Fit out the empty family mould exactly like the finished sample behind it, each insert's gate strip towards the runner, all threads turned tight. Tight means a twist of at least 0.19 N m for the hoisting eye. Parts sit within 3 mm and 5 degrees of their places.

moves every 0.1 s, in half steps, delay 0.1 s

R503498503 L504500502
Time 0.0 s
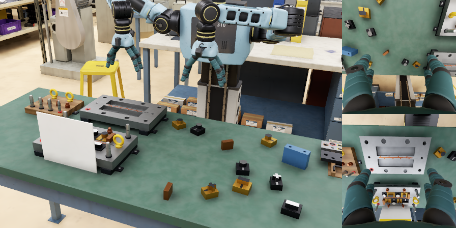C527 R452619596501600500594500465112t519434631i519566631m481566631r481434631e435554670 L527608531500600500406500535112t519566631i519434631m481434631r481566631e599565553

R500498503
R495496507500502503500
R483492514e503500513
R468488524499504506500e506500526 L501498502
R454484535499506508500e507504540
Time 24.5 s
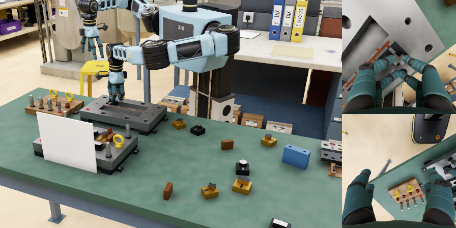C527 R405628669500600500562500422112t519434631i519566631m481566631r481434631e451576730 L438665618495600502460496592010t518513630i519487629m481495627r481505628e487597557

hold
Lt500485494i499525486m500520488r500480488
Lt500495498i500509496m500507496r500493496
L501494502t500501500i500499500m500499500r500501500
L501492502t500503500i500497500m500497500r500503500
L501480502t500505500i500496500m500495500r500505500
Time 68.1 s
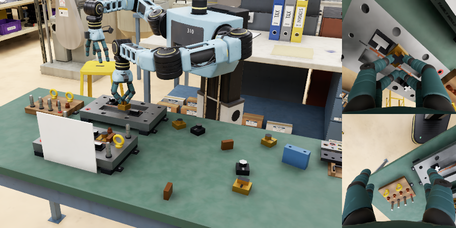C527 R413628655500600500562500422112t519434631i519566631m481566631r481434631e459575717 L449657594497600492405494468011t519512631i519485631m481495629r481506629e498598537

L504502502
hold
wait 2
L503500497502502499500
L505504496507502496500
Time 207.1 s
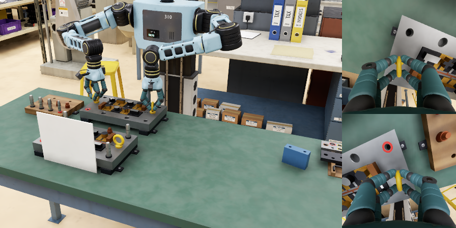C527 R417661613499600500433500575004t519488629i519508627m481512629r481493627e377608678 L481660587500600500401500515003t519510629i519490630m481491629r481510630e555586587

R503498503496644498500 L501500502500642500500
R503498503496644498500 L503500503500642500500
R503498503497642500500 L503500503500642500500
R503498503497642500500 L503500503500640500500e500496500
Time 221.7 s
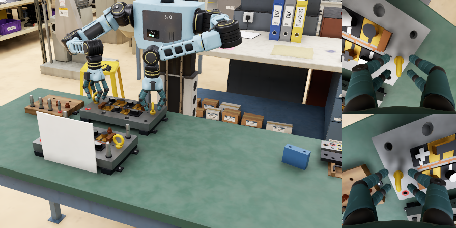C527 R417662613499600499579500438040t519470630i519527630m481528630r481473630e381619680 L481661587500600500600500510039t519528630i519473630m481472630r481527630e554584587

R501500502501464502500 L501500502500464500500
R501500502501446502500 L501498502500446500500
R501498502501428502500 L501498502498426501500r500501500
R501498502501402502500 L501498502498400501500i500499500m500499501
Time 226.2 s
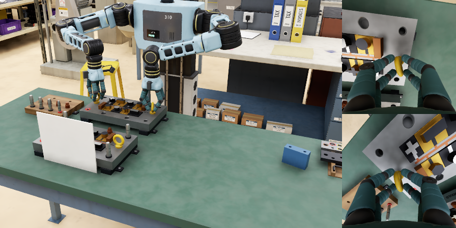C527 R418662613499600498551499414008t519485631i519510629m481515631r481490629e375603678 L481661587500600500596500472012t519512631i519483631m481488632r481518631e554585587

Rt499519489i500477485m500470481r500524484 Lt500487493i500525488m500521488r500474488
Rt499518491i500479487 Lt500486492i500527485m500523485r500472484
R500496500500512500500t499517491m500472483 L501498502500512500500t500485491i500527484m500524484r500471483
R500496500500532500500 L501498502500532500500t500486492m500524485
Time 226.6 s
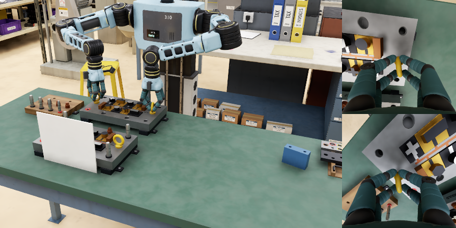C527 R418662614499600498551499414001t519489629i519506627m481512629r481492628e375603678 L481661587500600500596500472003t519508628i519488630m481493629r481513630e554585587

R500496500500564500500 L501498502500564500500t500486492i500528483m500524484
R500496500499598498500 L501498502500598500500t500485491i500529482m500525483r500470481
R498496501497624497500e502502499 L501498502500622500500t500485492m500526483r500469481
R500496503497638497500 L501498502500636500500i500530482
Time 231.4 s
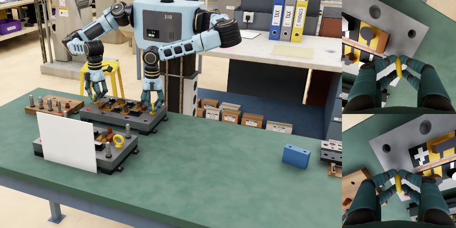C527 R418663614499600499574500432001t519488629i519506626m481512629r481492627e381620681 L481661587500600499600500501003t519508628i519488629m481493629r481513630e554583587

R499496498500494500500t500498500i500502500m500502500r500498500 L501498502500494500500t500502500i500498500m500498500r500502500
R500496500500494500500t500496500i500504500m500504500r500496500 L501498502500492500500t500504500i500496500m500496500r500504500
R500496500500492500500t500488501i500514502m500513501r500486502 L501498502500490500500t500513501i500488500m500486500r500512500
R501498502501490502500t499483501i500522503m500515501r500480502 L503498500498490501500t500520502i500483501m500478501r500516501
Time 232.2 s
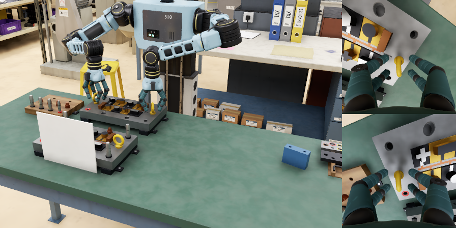C527 R417662613498600499579501439041t518470631i519528630m481528630r481472630e381620680 L481661587500600499599500511041t519529631i519471631m481471631r481529631e554583587

R501498502500446500500m500501500 L501498502500446500500r500501500
R501500502501430502500 L501498502501426502500
R501500502501424502500 L501500502501400502500
R501500502501424502500i500501500 L501500502501380502500
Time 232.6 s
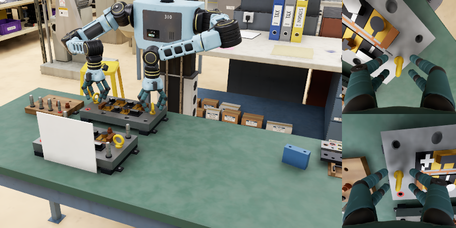C527 R417662613499600499592501461043t519470631i519529631m481530631r481470631e381618680 L481661587500600499593500536043t519529631i519470631m481471631r481530631e554583587

R501498502501426502500 L501500502500364500500e497498500
R501498502501428502500 L501498502500358500500
R503498503501428502500 L501498502498354501500
R503500503501428502500 L501500502498354501500
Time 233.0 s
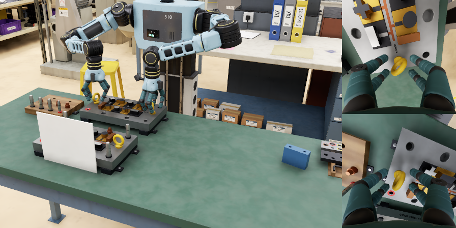C527 R417662613499600499600501502043t519470631i519530631m481530631r481470631e380617680 L481661587500600500548500588043t519529631i519470631m481470631r481530631e554583587

R501498502501428502500 L503500503498354501500
R501498502501428502500 L503500503500354500500e497500500
R501498502501428502500 L501498502501354502500
R501498502500428500500 L501498502500354500500
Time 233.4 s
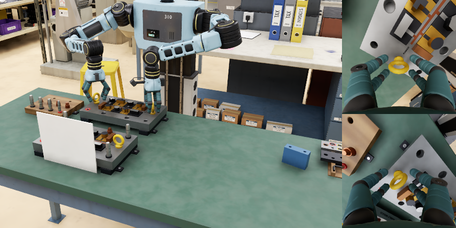C527 R417662613499600499591502541043t519470631i519530631m481530631r481470631e379615679 L481661587500600499470501595043t519529631i519470631m481470631r481530631e554584586

R501498502500428500500 L501498502498354501500
R501500502501428502500 L501500502498354501500e500498500
R501500502500428503500 L501500502498354501500
R501498502500428503500 L501498502501354502500
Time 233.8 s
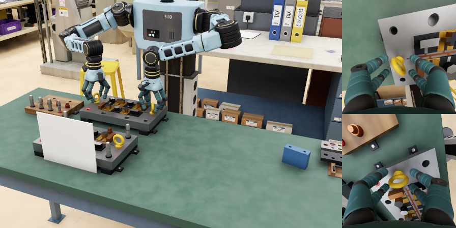C527 R417662613499600499564501577043t519470631i519530631m481530631r481470631e378613679 L481661587500600499406500535043t519529631i519470631m481470631r481530631e554584587

R501498502501428502500 L501498502501356502500
R501498502501428502500 L503498503500356500500
R501500502501428502500 L501500502500354500500e497498500
R501498502501428502500 L501500502500354500500
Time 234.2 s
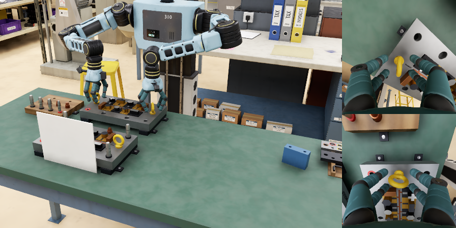C527 R417662613498600499533501594043t519470631i519530631m481530631r481470631e378612679 L481661587500600500406499466043t519529631i519470631m481470631r481530631e554584587

R503498503501428502500 L501500502500354500500
R503498503500428500500 L501498502500354500500
R501500502500428500500 L501498502500354500500
R501500502501428502500 L501498502500354500500e497500500
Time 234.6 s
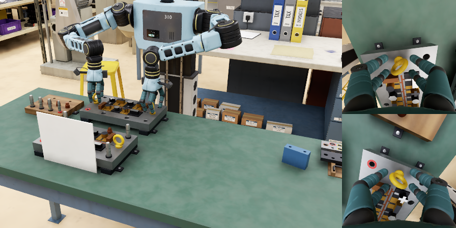C527 R417662613498600499494501600043t519470631i519530631m481530631r481470631e378611679 L481661587500600499459499409043t519529631i519470631m481470631r481530631e554584587

R501498502501428502500 L501500502501354502500
R501498502501428502500 L501500502501354502500
R501498502501428502500 L501500502498354501500
R501500502501430502500 L503498503500358500500
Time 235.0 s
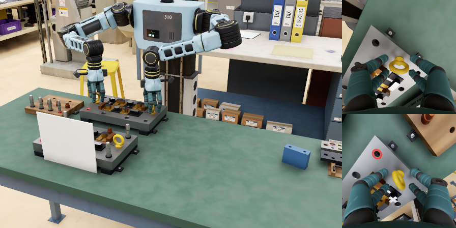C527 R417662613499600499455500589043t519470631i519530631m481530631r481470631e377610679 L481661587500600500538500408043t519529631i519470631m481470631r481530631e554584587

R501498502500438500500 L503498503500372500500e497500500
R501498502500448500500 L503498503501394502500
R501498502500466500500 L501500502500430500500
L501500502500462500500
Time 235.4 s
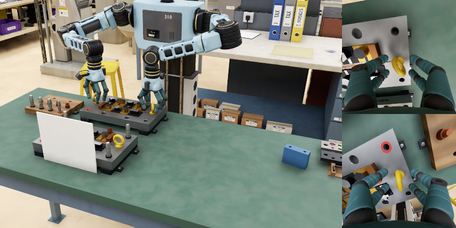C527 R417662613499600499427500568043t519470631i519530631m481530631r481470631e377609679 L481661587500600500590500456043t519529631i519470631m481470631r481530631e554584587

hold
hold
hold
hold
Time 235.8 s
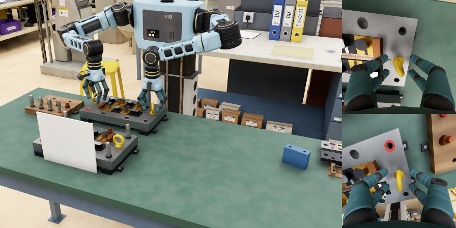C527 R417662613499600499421500562043t519470631i519530631m481530631r481470631e377609679 L481661587500600500596500472043t519529631i519470631m481470631r481530631e554584586

Rt500505500i500496500m500495500r500505500 Lt500495500i500504500m500505500r500495500
hold
Rt500505500i500496500r500505500 Lt500495500i500504500m500505500r500495500
Rt500505500i500496500m500495500r500505500 Lt500495500i500504500m500505500r500495500
Rt500505500i500496500m500495500r500505500 Lt500495500i500504500m500505500r500495500
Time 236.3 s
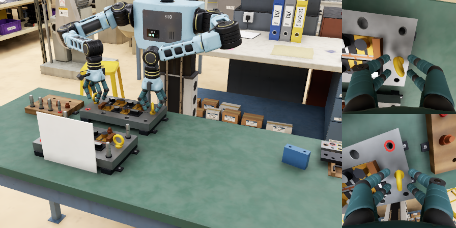C527 R417662613499600499422500562035t519475631i519526631m481526631r481475631e377609679 L481661587500600500596500472034t519524631i519474631m481475631r481525631e554584586

Rt500505500i500496500r500505500 Lt500495500i500504500m500505500r500495500
Rt500505500i500496500m500495500r500505500 Lt500495500i500504500m500505500r500495500
Rt500505500i500496500m500495500r500505500 Lt500495500i500504500m500505500r500495500
Rt500505500i500496500r500505500 Lt500495500i500504500m500505500r500495500
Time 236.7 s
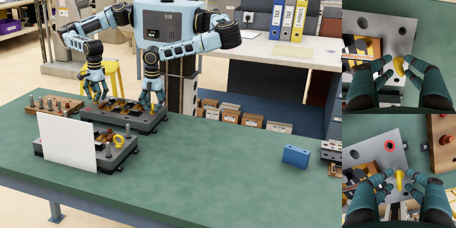C527 R417662613499600499422500562024t519482631i519522631m481520631r481480631e377609679 L481661587500600500596500472023t519518631i519479631m481481631r481520631e554584586

Rt500505500i500496500m500495500r500505500 Lt500495500i500504500m500505500r500500499
Rt500505500i500496500m500495500r500505500 Lt500495500i500504500m500505500r500501500
Rt500505500i500496500r500505500 Lt500495500i500499500m500505500
Ri500501500m500495500r500505500 Lt500498500i500501500m500503500r500499500
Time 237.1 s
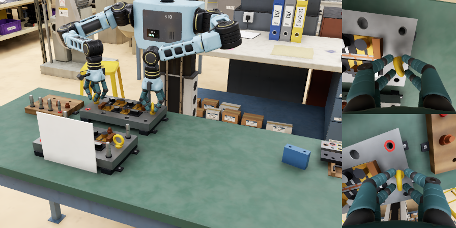C527 R417662613499600499422500562014t519487631i519517631m481515631r481486631e377609679 L481661587500600500596500472014t519512631i519481631m481486631r481520631e554584586

Rt499500500m500495500 Lt500495498i500510497m500509497r500489497
Rt500506497i500493498m500493497r500507497 Lt500488493i500523490m500520489r500476490
Rt500514493i500479491m500480490r500519490 Lt500481488i500534481m500530480r500466481
Rt500522488i500469484m500470482r500528482 Lt500483489i500532480m500527480r500467480
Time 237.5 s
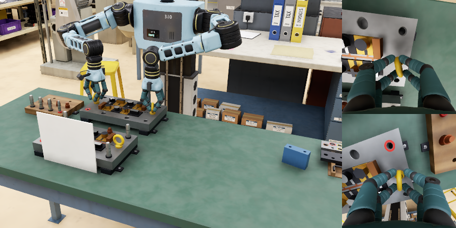C527 R417662613499600499422500562009t519489631i519515630m481512631r481490631e377609679 L481661587500600500596500472004t519506628i519486630m481494629r481515630e554584586

Rt500519489m500471482r500528482 Lm500526482
R501498502498502501500t500513494i500483492m500479489r500520489 L503496500498512501500t500485491
R501496502498506501500 L503496500498532501500i500531481
R501496502500512500500t500515492i500479489m500476486r500523486 L503496500500562500500
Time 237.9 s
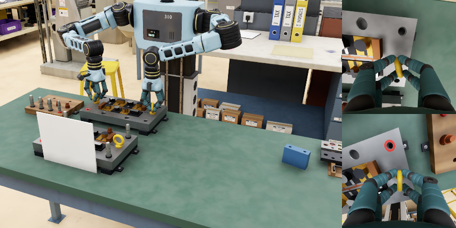C527 R417662613499600499422500562004t519491630i519511629m481511630r481492630e377609679 L481662587500600500595500469002t519505627i519486630m481495628r481515630e554585586

R501496502500520500500t500513494i500484492m500480489r500519490 L503496500500594500500
R501498502500524500500r500518490 L501496502500618500500e500494500
R501496502500528500500 L501496502500632500500
R500498503499528498500 L501496502499638498500
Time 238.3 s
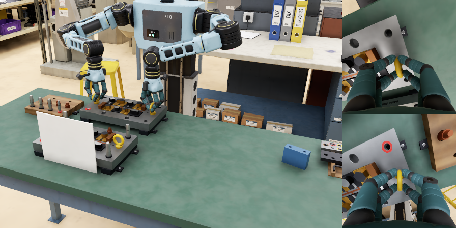C527 R417662613498600499429500570004t519491630i519511629m481511630r481492630e377609679 L481662587500600500568500427002t519505627i519486630m481495628r481515630e555585587

R500498503499530498500 L500496500499640498500
R500498503499530498500 L501496502500640500500
R501496502500530500500 L500496503500640500500
R501496502500528500500 L500496503500640500500e500494500
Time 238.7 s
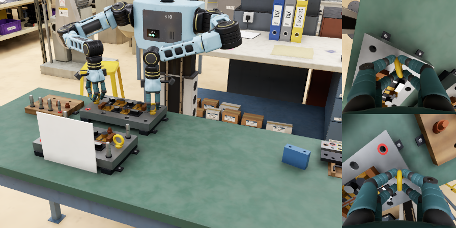C527 R417662613499600499441500581004t519491630i519511629m481511630r481491630e377609679 L481662587500600500498500400002t519505627i519486630m481495628r481515630e554584587

R500498503500528500500 L500496503500640500500
R500498503497528500500 L500496503500640500500t499486492
R500498503499528498500 L500496503500640500500
R500496503500528500500 L501496504498640501500
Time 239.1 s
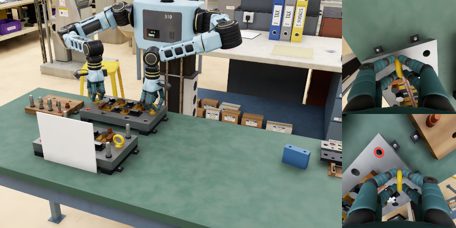C527 R417662613499600499454501589004t519491630i519511629m481511630r481492630e377610679 L481662587500600500429500429002t519505627i519486630m481495628r481515630e554584586

R500496503500530500500 L501496504498640501500
R501496504500530500500t499513494i500482491m500479488r500520489 L501496504498640501500e500494500
R501498504499530498500t499515493i500479489m500476486r500522487 L501496504499640498500
R501498504499528498500t499517491i500477487m500473484r500525485 L501496504499640498500
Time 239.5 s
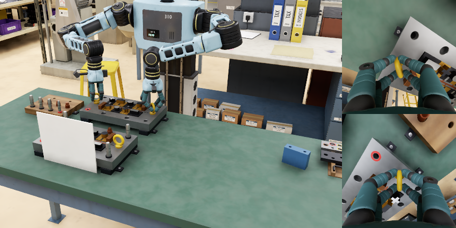C527 R417662613499600499469500595004t519491630i519511629m481511630r481492630e377610679 L481662587499600500400499499002t519505628i519486630m481495628r481515630e555584586

R501496504499528498500t500518491i500475486m500472483r500526484 L502496506499640498500
R501496504500528500500 L502496506500640500500
R501496504500528500500 L502496506500642500500
R501496504500528500500 L504496505500642500500
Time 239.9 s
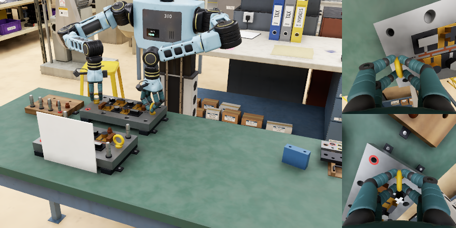C527 R417662613499600499484501599003t519491630i519511629m481511630r481492630e378611679 L481662587500600500428500569002t519505628i519486630m481495628r481515630e554584586

R501496504500530500500 L504496505500640500500
R501496504500538500500 L504496505500630500500
R501496504499552498500i500477487m500473483 L504496505500610500500e496492501
R501496504499560498500e500506497 L505496503500590500500
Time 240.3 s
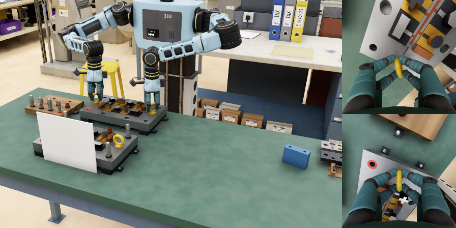C527 R417662613499600499502501600003t519491630i519510629m481511630r481492630e378611679 L480662587500600500495500600002t519505628i519486630m481495628r481515630e554584586

R501496504499562498500 L505496503499572498500
R501496504499558498500t500518491i500478488r500525485 L505496503499560498500
R501498504499554498500 L505496503500552500500
R502498506499550498500i500480489m500472484r500523487 L505496503500548500500
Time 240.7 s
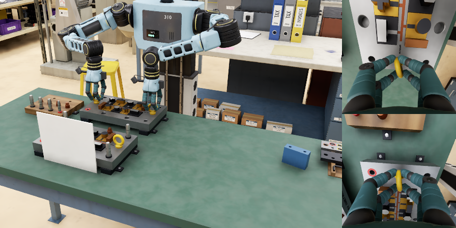C527 R417662613499600499537502593003t519489631i519509628m481512630r481493629e378612679 L480662587500600500538500593002t519505627i519486630m481495628r481515630e554583587

R502496506500546500500 L504496502500544500500t500487493i500532480m500525483r500467479
R502496506500536500500 L504496502500536500500
R502498506500524500500
Ri500483490r500520487
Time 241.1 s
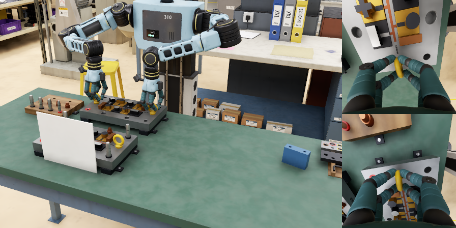C527 R417662613498600499554502584003t519488631i519508628m481513631r481494629e378613679 L480662587500600500555500584002t519505627i519486630m481496628r481516630e554583587

Rt500520490i500484491r500519488
hold
Ri500485492m500471483r500518489
L505496503497504500500
L505496503497512500500
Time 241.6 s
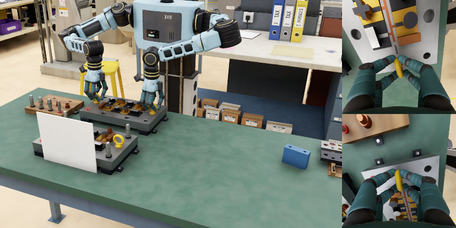C527 R417662613498600499556502583004t518488631i519507628m481513631r481495629e378613679 L480662587500600500557500582002t519504627i519486630m481496628r481516630e554583587

Rm500470482 L505496503500522500500
L504496502500528500500
L504496502500528500500
hold
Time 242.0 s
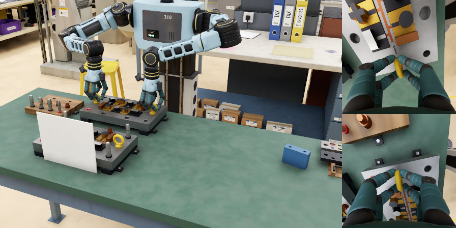C527 R417662613498600499556502583004t518487631i519507628m481513631r481495629e378613679 L480662587500600500565500576002t519504627i519486630m481496628r481516630e554583587

Li500533479m500523484
hold
L504496502500504500500
Lt499489494m500521485
Rt500521489m500469481
hold
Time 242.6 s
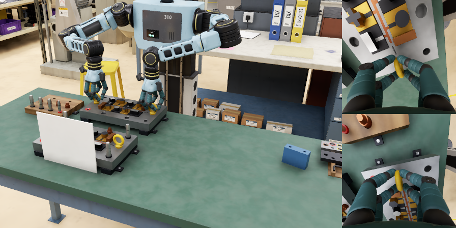C527 R417662613498600499556502583004t518487631i519507628m481513631r481495629e378613679 L480662587500600500570500572002t518504627i519485630m481497627r481517630e554583587

R502496506t500511495i500492496m500483492r500509495 Lt500494497i500519491m500511493r500480491
Rt500500501i500501500m500501500r500501500 L504494502t501500500i500501500m500501500r500499500
R502494506t500498500i500502500m500502500r500498500 L504492502t500502500i500498500m500498500r500502500
R501492504t500496500i500504500m500504500r500496500 L504490502t500504500i500496500m500496500r500504500
R503482503t500491499i500512501m500510500r500486500 L504480502t500514501i500490500m500485501r500510500
R503466503t500491499i500512502r500483500 L503464503t500520503i500485500m500478502r500514500
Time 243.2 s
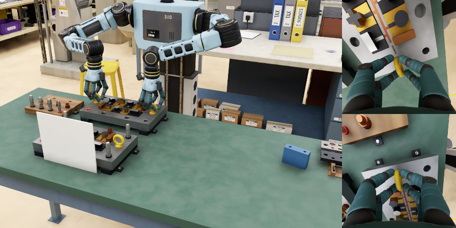C527 R417662613498600499557502582009t518484632i519509628m481516631r481491630e378613679 L481661587500600500570500571008t519506628i519482630m481494628r481520631e554583587

R498438501i500510503m500506500r500487501 L504434502500498500500i500490500m500482502r500508500
R492404499500498500500t500498500i500506502r500494501 L507400502500494500500t500510502i500497501m500489502r500501501
R462400495500494500500 L521372501499488498500r500498500
R420424488502488499500t500501500i500502500 L543360501499480498500i500502500
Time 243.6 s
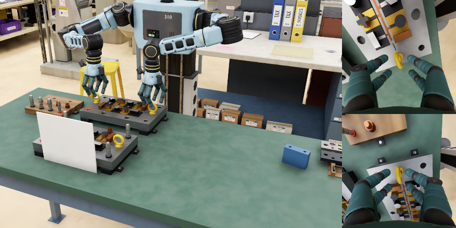C527 R417654613498600498557502582029t518475631i519521631m481524631r481477631e377610678 L481652587499600500570501572039t519525631i519470631m481475630r481530631e556579587

R378458481502484499500 L575372500499474498500t500501500m500499500r500499500
R354482478502482499500i500501500 L610400498502470499500i500501500m500499500
R345492475502482499500 L638436495502466499500e630488551
R342496475501482502500 L655466494502464499500
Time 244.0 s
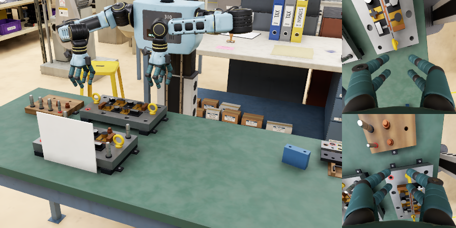C527 R401644611500600499551501586030t518476631i519523631m481524631r481477631e375605681 L490632587499600499561502580038t519527631i519472631m481473631r481528631e567572591

R357514478501482502500 L663486493502462499500
R379542483501484502500 L664494494503460497500
R416564489500486503500 L665498496502460496500
R449568495500490503500 L665500496502460496500
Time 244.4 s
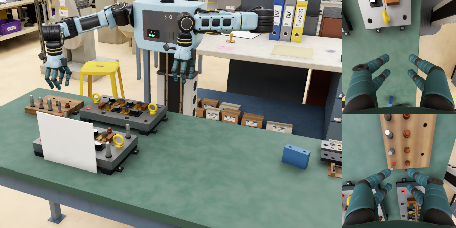C527 R378646607501600500542499591031t518476631i519523631m481524631r481477631e374603682 L515628585498600499544502590038t519527631i519473631m481473631r481528631e591575602

R477554498 L667500495500460497500
R493534501 L667502495500462497500
L665502496500466497500
L660502495502470496500e546556610
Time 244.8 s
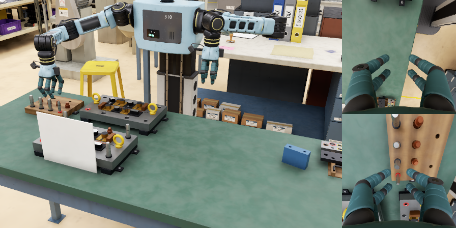C527 R371655606501600501538499592031t518476631i519523631m481524631r481477631e375605682 L541627584499600499523502597038t519527631i519473631m481473631r481528631e608585621

L641500498502476496500e528548588
L611500499502482496500
L575500500
hold
